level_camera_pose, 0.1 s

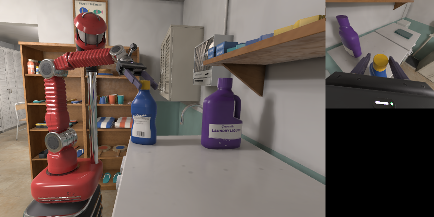R -64 13 734, 57 52 -63, -74 -1 -67, 70. Camera 1360, 0 14 99, 100 -3 0
R484503433557552437426499433070

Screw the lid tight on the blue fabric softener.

R485504433565556448438500422070
